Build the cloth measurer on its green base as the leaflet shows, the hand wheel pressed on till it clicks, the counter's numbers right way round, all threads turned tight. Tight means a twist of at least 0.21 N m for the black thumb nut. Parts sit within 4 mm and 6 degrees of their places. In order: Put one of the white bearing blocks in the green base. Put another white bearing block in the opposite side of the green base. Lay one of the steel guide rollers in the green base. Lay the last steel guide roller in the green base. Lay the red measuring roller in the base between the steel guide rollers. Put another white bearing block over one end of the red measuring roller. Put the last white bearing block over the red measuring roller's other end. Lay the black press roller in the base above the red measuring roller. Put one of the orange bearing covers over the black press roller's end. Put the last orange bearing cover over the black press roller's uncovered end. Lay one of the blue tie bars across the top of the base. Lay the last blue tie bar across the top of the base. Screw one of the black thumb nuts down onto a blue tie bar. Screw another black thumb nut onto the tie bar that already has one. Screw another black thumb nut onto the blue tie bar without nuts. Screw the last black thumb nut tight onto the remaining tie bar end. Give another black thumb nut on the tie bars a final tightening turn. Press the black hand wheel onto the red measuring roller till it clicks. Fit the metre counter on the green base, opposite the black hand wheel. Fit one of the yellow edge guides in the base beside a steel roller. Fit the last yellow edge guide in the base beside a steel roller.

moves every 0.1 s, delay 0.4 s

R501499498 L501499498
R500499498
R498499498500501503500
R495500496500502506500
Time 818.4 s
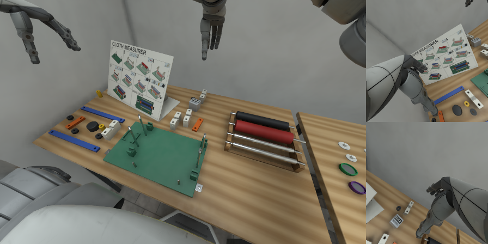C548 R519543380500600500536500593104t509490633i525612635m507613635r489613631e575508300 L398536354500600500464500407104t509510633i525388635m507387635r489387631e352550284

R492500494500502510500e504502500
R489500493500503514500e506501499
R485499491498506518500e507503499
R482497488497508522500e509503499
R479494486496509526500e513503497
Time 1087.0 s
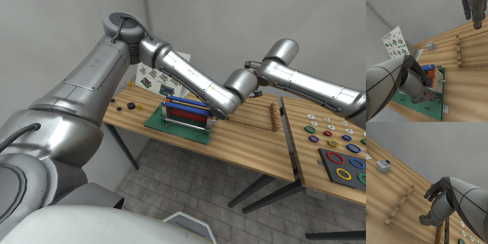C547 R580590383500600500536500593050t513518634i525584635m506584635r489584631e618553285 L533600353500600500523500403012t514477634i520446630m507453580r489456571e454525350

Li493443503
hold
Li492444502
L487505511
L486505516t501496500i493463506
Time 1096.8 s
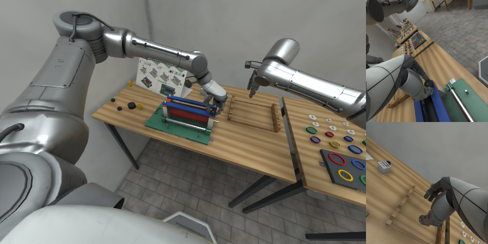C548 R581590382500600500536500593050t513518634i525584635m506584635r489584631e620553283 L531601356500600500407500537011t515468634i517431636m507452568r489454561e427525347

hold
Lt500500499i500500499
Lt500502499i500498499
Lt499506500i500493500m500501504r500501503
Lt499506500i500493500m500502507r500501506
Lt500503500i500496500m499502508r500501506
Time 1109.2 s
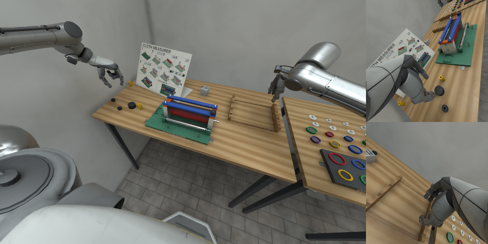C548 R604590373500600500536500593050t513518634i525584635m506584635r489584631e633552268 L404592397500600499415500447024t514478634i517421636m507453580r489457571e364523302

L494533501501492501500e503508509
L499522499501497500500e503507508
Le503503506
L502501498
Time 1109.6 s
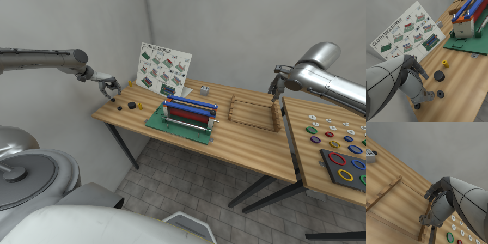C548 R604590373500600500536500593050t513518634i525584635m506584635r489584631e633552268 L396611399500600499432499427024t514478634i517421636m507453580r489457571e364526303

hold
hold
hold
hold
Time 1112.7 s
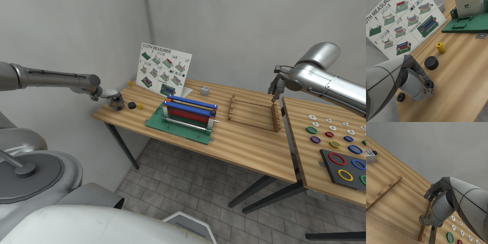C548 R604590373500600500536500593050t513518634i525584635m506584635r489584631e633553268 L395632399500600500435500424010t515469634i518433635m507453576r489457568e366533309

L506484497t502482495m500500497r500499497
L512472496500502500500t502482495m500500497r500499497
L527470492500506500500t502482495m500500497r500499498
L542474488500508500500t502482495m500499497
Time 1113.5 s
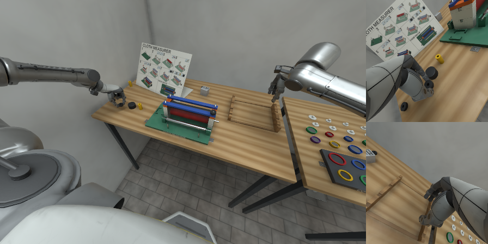C548 R604590373500600500536500593050t513518634i525584635m506584635r489584631e633553268 L406620396499600500429499429011t515470634i517433635m507452569r489455561e365528306

L549477486500510499500t501482495
L549478486500510500500t501482495
L549478486500509500500t501482495
L548478486500509499500t501482495
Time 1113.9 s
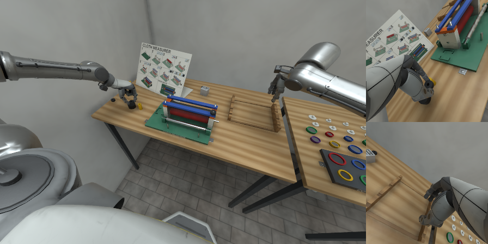C548 R604590373500600500536500593050t513518634i525584635m506584635r489584631e633552268 L427611390500600500420500440011t515470634i517433635m507452568r489453560e366525306

L548478485500509499500t501482495
L548477486500509500500t501482495
L547478486500509500500t501482495e520494521
L544481487500509499500t501482495
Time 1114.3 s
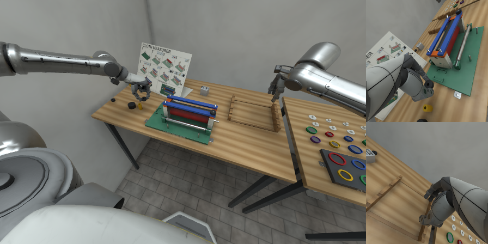C548 R604590373500600500536500593050t513518634i525584635m506584635r489584631e633552268 L448602385500600500412500452011t515470634i517433635m507452568r489453560e370524311

L532491490500506499500t501482495
L518501494500503500500t501482495
L508503497t501482495
L502501498500501499500t501482495
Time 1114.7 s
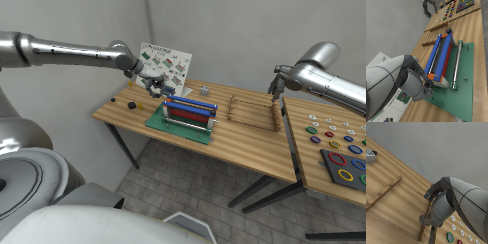C548 R604590373500600500536500593050t513518634i525584635m506584635r489584631e633552268 L468592379500600501407500464011t515470634i517433635m507452568r489453560e377522319

Lt501482495
Lt501482495
Lt501482495
Lt501482495
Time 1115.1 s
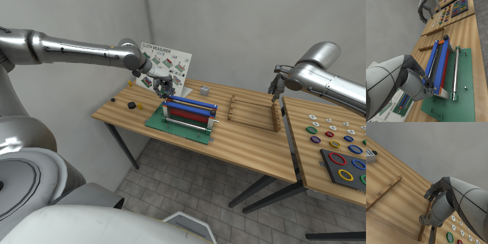C548 R604590373500600500536500593050t513518634i525584635m506584635r489584631e633552268 L473593378500600500406500467011t515470634i517433635m507452568r489453560e379522321

Lt501482495
L499500499t501482495
Lt501482495
Lt501482495
Lt501482495
Lt501482495
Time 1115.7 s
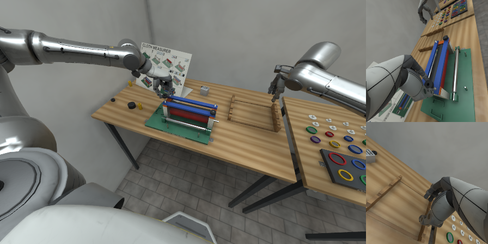C548 R604590373500600500536500593050t513518634i525584635m506584635r489584631e633552268 L473593378500600500406500467011t515470634i517433635m507452568r489453560e379522321

L501500498t501482495
L501502498t501482495
L501504498500500501500t501482495
L501505498t501482495
L501505498t501482495
L500504499t501482495
L500504499t501482495
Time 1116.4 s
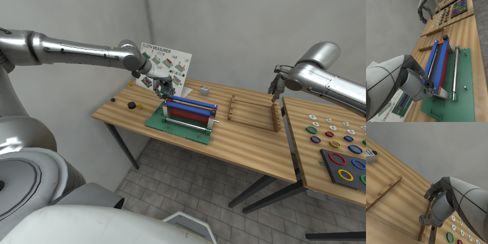C548 R604590373500600500536500593050t513518634i525584635m506584635r489584631e633552268 L473594378500600500406500467011t515470634i517433635m507452568r489453560e379523321

L500504499t501482495
L500505498t501482495
L500505498t500482495
Lt500482495
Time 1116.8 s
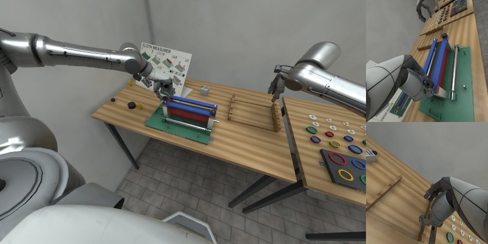C548 R604590373500600500536500593050t513518634i525584635m506584635r489584631e633552268 L473597378500600500406500467011t515470634i517433635m507452568r489453560e379524322

L501500499t500482495
Lt500482495
Lt500482495
Lt500485496i502514496
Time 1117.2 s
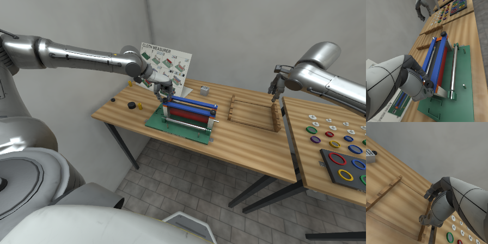C548 R604590373500600500536500593050t513518634i525584635m506584635r489584631e633552268 L473599378499600500406500467011t515470634i517433635m507452568r489453560e379524322

Lt500494499i501506499
Lt500501500i500499500
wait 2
Lt500500499i500499500
Lt500501500i500498500
Lt499505500i500493500m500500502r500501502
Lt499508500i500491500m500501505r500502505
Lt499505500m499501506r500501506
Lt500501500m499500507r500501506
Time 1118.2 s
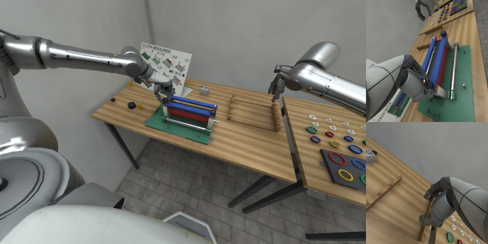C548 R604590373500600500536500593050t513518634i525584635m506584635r489584631e633552268 L473599378500600500406500467015t515473634i517431635m507452568r489453560e380524322

Lm500500507r500501505
L500499498m500500502r500502504
L495499491m500500502
L489499483m500500502
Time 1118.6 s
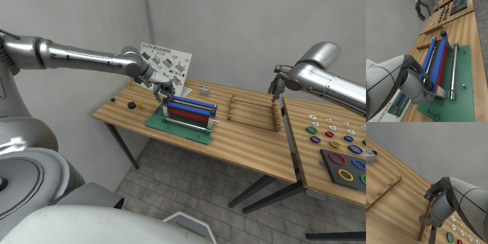C548 R604590373500600500536500593050t513518634i525584635m506584635r489584631e633552268 L473599378500600500406500467025t514479634i517422635m507453574r489455567e380524322

L485499482499500499500r500500501
L484499486
L484500494500500500500
L483500501
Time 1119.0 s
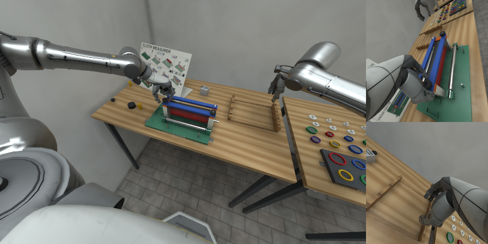C548 R604590373500600500536500593050t513518634i525584635m506584635r489584631e633552268 L471599374500600500406500467024t514478634i517421636m507453579r489457571e377524319

L485500509i499506499
L489500517i498507499
L497500521i496502499
L506501518i497496500e513500515
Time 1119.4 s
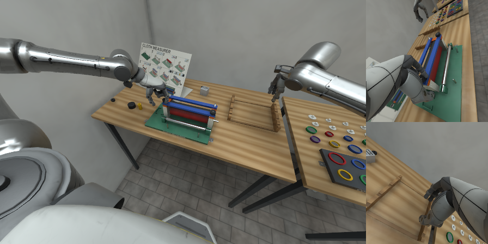C548 R604590373500600500536500593050t513518634i525584635m506584635r489584631e632552269 L464599371501600500405501468027t514478634i519417636m507453580r489457571e372524315

L514500511i497493501
L519499504i498491501
L519499495i498490502
L517499487i498491501
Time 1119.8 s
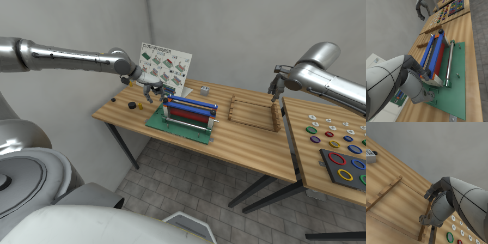C548 R604590373500600500536500593050t513518634i525584635m506584635r489584631e633553269 L463600378501600500405501467020t514478634i517430634m507453580r489457571e375524317

L510499482i499495501
L502499481i500499500
L494499484i501503500
L488500488i502505499
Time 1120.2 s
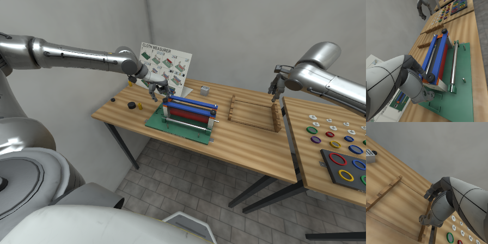C548 R604590373500600500536500593050t513518634i525584635m506584635r489584631e633552268 L469600378500600500406500467026t514477634i515418636m507453580r489457571e377524320

L485500495
L483500501i501508499
L485499509i500507499
L489499517i498508499
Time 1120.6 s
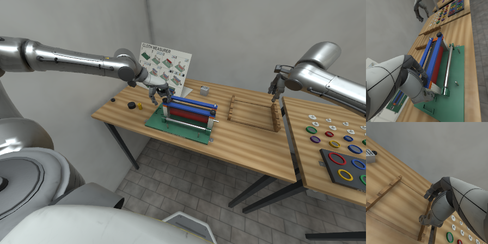C548 R604590373500600500536500593050t513518634i525584635m506584635r489584631e633552268 L468600372500600500406500467027t514478634i516415636m507453580r489457571e374524316

L497500521i497502500
L506501518i497497501
L513501511i497493501
L518500503i498491501e514499515
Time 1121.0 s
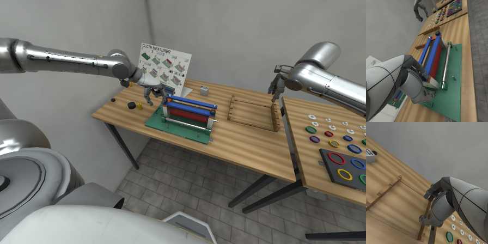C547 R604590374500600500536500593050t513518634i525584635m506584635r489584631e633553269 L462599375501600500405500468021t514478634i518428634m507453580r489457571e373524315

L519499495i498489501
L517499488i499490501
L511499482i500495501
L503498480
